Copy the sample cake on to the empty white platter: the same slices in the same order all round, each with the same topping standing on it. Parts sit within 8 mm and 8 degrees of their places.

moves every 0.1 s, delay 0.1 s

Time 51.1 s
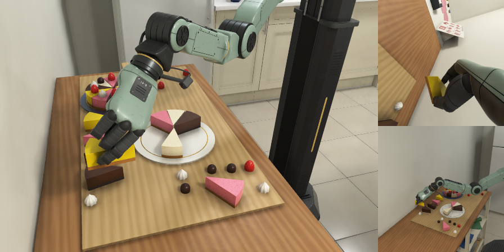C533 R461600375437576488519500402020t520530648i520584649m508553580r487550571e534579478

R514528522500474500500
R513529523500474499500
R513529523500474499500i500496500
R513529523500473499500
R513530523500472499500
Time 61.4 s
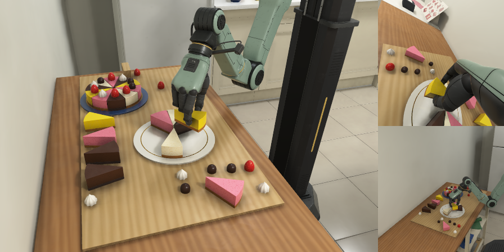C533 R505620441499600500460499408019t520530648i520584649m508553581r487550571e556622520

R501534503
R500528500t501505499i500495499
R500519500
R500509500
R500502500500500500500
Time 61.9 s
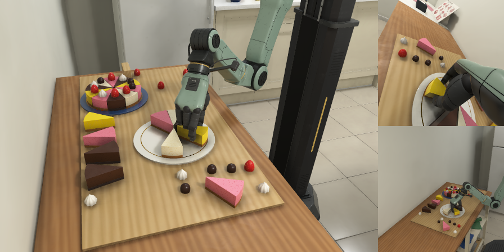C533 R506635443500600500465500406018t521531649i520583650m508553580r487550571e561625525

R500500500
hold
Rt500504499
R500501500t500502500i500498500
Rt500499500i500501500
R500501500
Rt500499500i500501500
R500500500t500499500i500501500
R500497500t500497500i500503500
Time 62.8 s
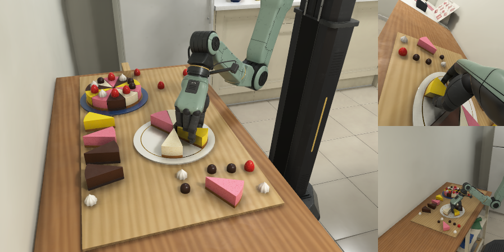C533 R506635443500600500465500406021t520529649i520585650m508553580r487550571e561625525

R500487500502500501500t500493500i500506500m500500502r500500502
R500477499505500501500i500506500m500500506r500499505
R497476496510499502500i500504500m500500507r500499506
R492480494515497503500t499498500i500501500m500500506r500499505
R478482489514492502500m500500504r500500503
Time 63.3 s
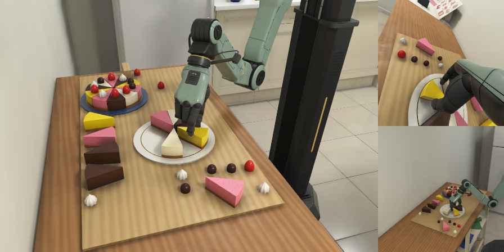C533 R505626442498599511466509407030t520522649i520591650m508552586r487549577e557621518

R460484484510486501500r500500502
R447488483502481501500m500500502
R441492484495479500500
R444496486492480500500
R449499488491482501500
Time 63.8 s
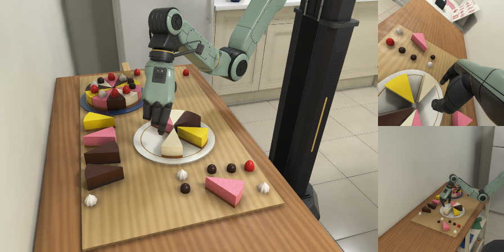C533 R477619433491598515499515401031t519522649i520591650m508552590r487549579e532602504

R453502488490483502500
R459504489492485502500
R464506491493487502500
R467506492494488502500
R471507493495490502500
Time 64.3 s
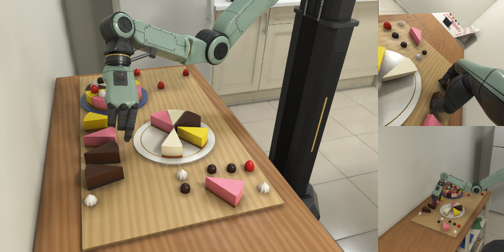C533 R455622427487599500527503404031t519522649i520591650m508552590r487549579e517587502

R475508493496491502500
R478510494497493502500
R484511495497495502500
R490510497498497502500
R495506499
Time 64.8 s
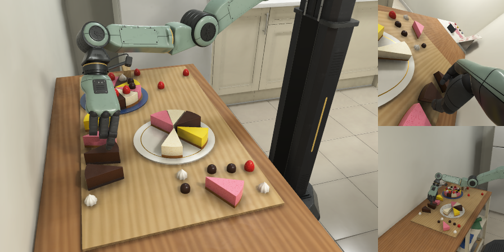C533 R444627423485599494539500408031t519522649i520591650m508552590r487549579e508573500

hold
hold
R500510500t500501500
R500520500500499500500t500505500i500496500
R500521500500499500500
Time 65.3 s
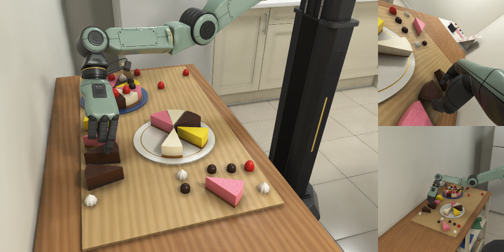C533 R444632423485599493540500408029t520523649i520590650m508552590r487549579e508572500

R499515500t500505500i500496500
R500509500t500504500i500496500
R500505500t500504500i500496500
Rt500504500i500496500
Rt500502500i500498500
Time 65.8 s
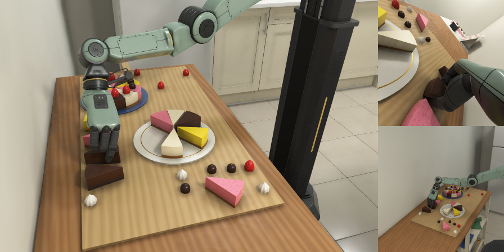C533 R444636423484598493540500408021t519528649i520585650m508552590r487549579e508571500

Rt500504499i500496499m500500497r500500497
Rm500499496
Rt501506499i501494499r500500496
Rm500500496r500500497
Rm500500496r500500497
Rt500505499r500501497
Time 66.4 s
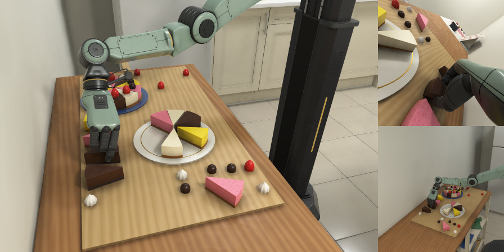C533 R444636423484598493540500408019t520529649i520584650m508552584r487549574e508571500

R500497500m500500497
R500493500
R500487500
R501483500
R501482500m500501499r500500499
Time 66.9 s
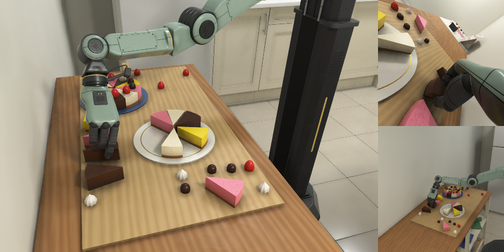C533 R444632423484598493540500408019t520530648i520584650m508552581r487550572e508572500

R500484500
R500490500
R500497501
hold
hold
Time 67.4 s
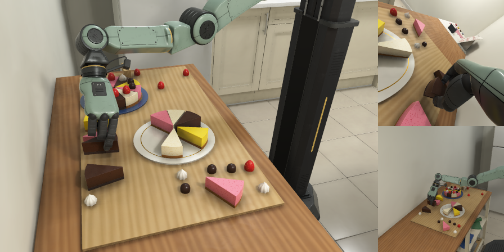C533 R444627423484598493540500408019t520530648i520583650m508553580r487550571e508572500

R504493500500503500500
R509488500500506500500
R514488500500508500500
R518489500500511500500
R521490500500513500500
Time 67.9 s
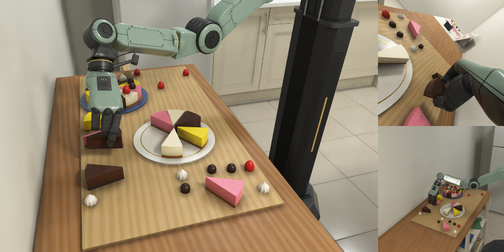C533 R449622424483598495528500404019t519530648i520583650m508553580r487550571e515584502

R524491500500515500500
R526491500500516500500
R529491500500518499500
R533491500501521499500
R536492500501523500500
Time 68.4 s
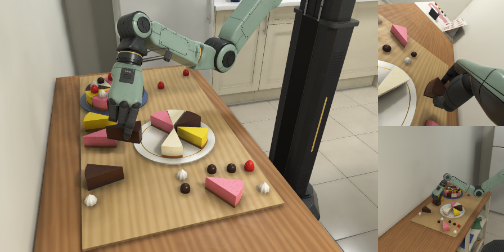C533 R465617424483599501494500400018t519530648i520583650m508553580r487550571e529600504

R541493499500526500500
R545496500501529500500
R547499500501531500500
R548503499501531500500
R547507499501530499500
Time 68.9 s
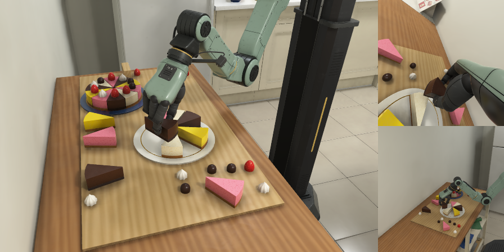C533 R489616425486599509442499419018t519530648i520583650m508553580r487550571e551612502

R543510500501528499500
R533516500501521500500t501504499
R522523500502514500500
R512530500502508500500
R506533499501504500500
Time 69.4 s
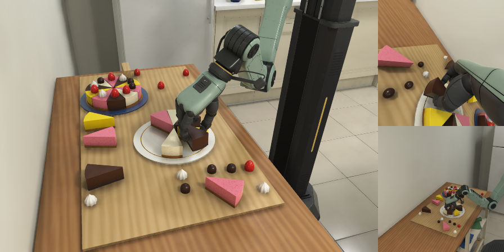C533 R505627425490599514417500444018t520531648i520583650m508553580r487550571e564616503

R502526500
R501516500
R500507500
hold
hold
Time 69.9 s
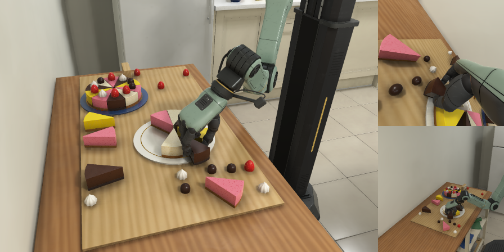C533 R506635425490598514416500445018t520531648i520583650m508553580r487550571e565618506

R500501500t500503500i500497500
R500502500t500501500i500499500
Rt500499500i500501500
hold
R500499500t500499500i500501500
R500495500t500499500i500501500
R500486500t500497500i500503500
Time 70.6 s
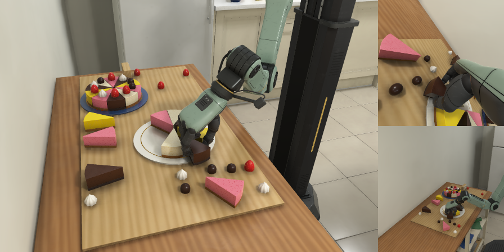C533 R506635425490598515416500445021t520529648i520585650m508553580r487550571e565618506

R501478500t500491500i500508500m500500503r500499503
R504479498t500491500i500508500m500499506r500499505
R510484496m500500507r500499506
R521492491m500500506r500500505
R530498487
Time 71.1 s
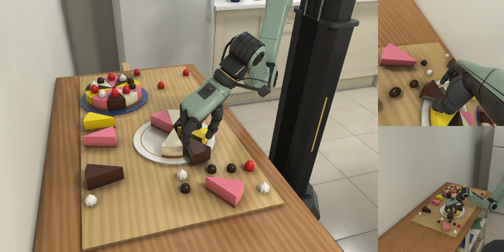C533 R509626424490599514416500445034t519520648i520593650m508552586r487549577e566616501

R529506487m499500502r500500502
R523514490500499500500
R514521495m500500501
R505522499m500500501
R497514507500500499500
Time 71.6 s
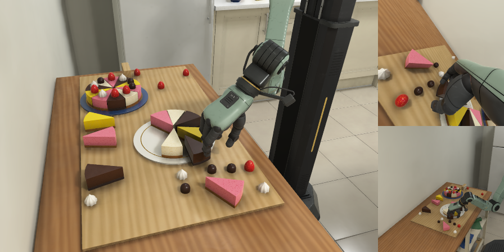C533 R521632419490598515417500445035t520519648i520594650m508552589r487549579e571618503

R491504514
R489500517
R489500517
R490500515
R491500513
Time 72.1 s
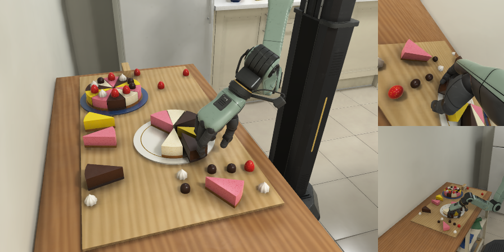C533 R517635426491599514417500445035t520519648i520594650m508552590r487549579e570620509

R493500511
R494500509i499500500
R497500506
R499500502
hold
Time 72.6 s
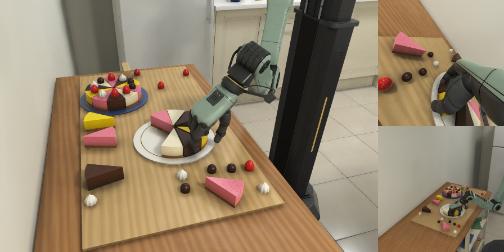C533 R514635431491599514417500445035t520519648i519594650m508552590r487549579e569621511

hold
R502498497
R504494495
R502484496
R497476497500498500500
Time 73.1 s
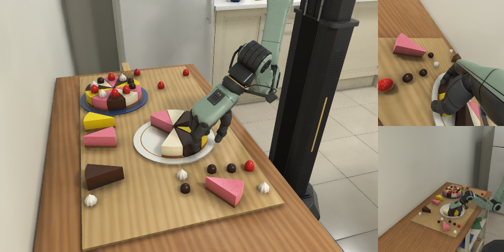C533 R515633429491598514417500445035t520519648i519594650m508552590r487549579e569620509

R484474493501492501500
R469478488502485502500
R453483482502478502500
R443488478502473503500
R439493477502471504500
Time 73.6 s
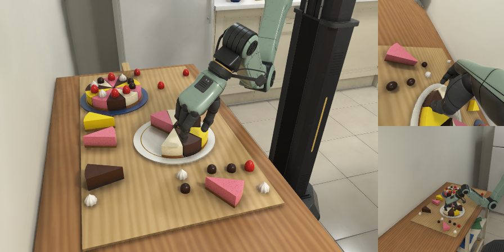C533 R498621422484598514435500424035t520519648i519594650m508552590r487549579e556612501

R439497477501470504500
R444500479500472504500
R449502481500475504500
R456503484499479503500
R462504486498482503500
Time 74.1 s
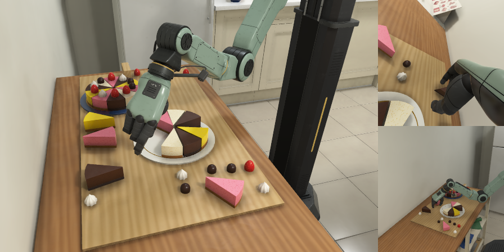C533 R467620410472596507481502402035t520519648i519594650m508552590r487549579e535597495

R465506487498483503500
R469507489499484503500
R472507491499486503500
R476508491499488502500
R480510493499491501500
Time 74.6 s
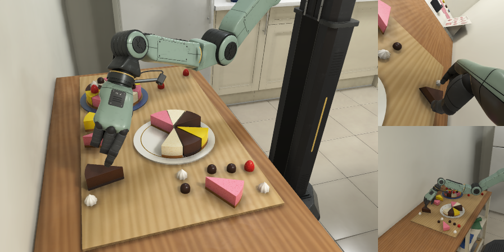C533 R450624403467594498510501401035t520519648i519594650m508552590r487549579e521581492

R486511495498493501500
R493508497
R498504499
hold
hold
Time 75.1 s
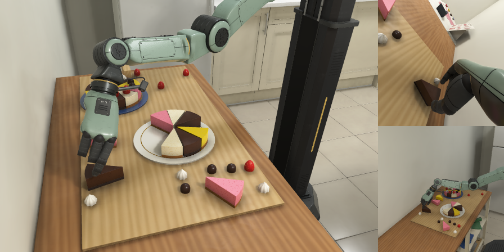C533 R444627401467594493519500402035t520519648i519594650m508552590r487549579e517576491

R500510500t500501500i500499500
R500519500t500504500i500495500
R500520500t500505500
R500515499i500495500
R500509500t500504500i500495500
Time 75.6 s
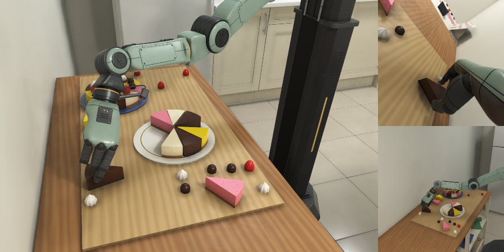C533 R444635401467594493519500402030t520522648i519590650m508552590r487549579e517575491

R501505500i500495500
Rt499503500i500495500
R500501500t500503500i501495500
Rt500504500i501495500
Rt500499500i500499500
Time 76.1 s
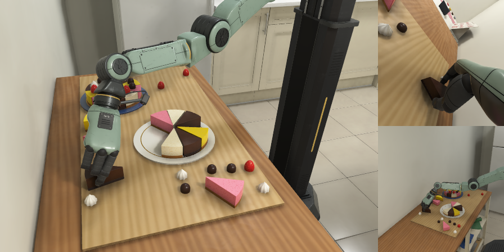C533 R444636401467594493519499402023t520526649i520584650m508552590r487549579e517575491

Rt500503499i500496499m500500499r500500499
Rt500504499i500495499m500500496r500500496
Rt500506499i500494499
Rm500500496r500500496
Rm500500496r500500497
Rm500500496r500501497
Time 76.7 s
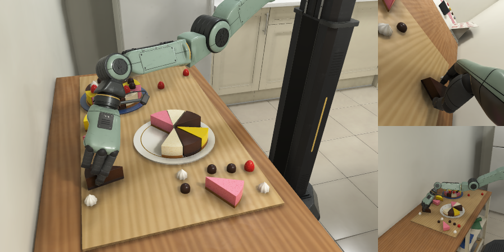C533 R444637401467594493519499402022t519527648i520583650m508553584r487549574e517576491

R500497500m500500496
R500492500
R500486500r500501498
R500483501
R500482501
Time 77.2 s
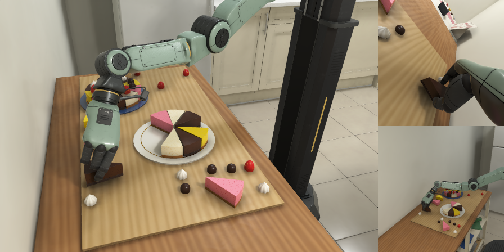C533 R444632401466594493519499402021t519527648i520582650m508552580r487550571e517576491

R501484500
R500490500501499500500
hold
R500499500500500500500
hold
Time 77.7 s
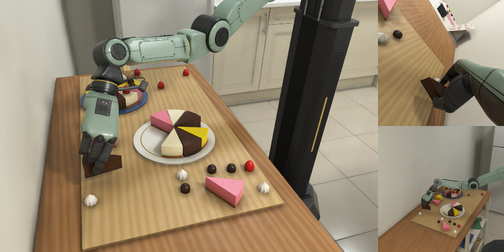C533 R444627401467594494519500402020t519528648i520582650m508552580r487550571e517575491

hold
hold
R500495500e500495500
R500487500e500487500
R500478500e500482500
R501475501e500481500
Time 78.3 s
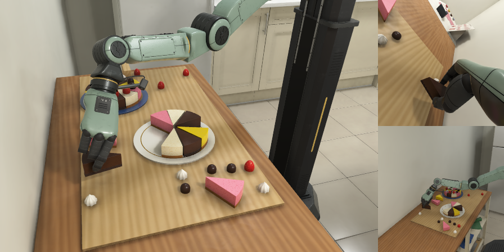C533 R444623401467594493519500402020t519528648i520582650m508552580r487550571e517571491

R501477501e500481500
R500481500e500480500
R500481500e500480500
R500481500e500480500
R500485500e500481500
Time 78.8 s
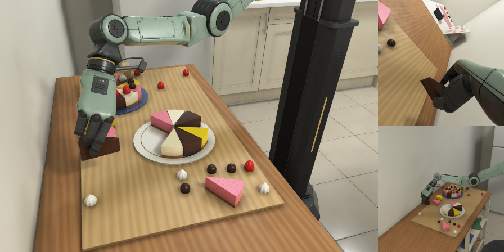C533 R444611401467594493519500402020t519528648i520582650m508552580r487550571e517560491

R500492500e501488500
Re501495500
hold
R500499500
hold
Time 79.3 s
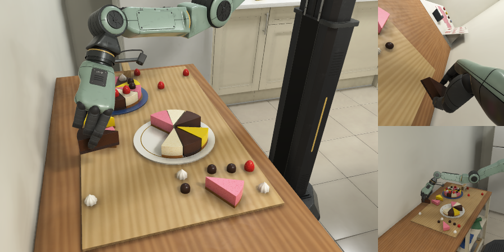C533 R444609401467594494519500402020t519528648i520582650m508552580r487550571e517557491

R501498501
R504497506
R508497511
R513499518500499500500
R517502525
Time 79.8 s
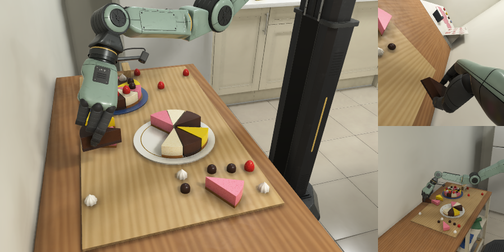C533 R447608404466594493519500402020t519528648i520582650m508552580r487550571e520565495

R521506531500499500500
R524508534500498500500
R526511537501498500500
R529514541501498499500
R532517545501498499500
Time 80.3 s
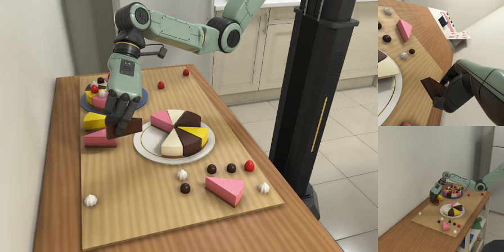C533 R460612423466593492523500403020t519528648i520582650m508552580r487550571e533587509

R531519545501498499500
R528520541501498499500
R521521529
R512523517
R504526507
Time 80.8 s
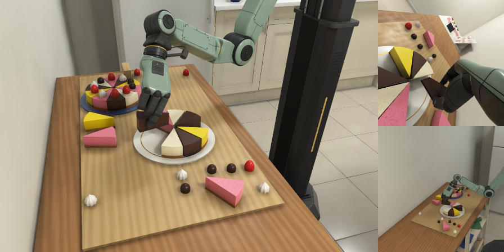C533 R474623443466594491525499403020t519528648i520582650m508552580r487550571e546600523

R501528502
R500523500
R501516500
R501507500
hold
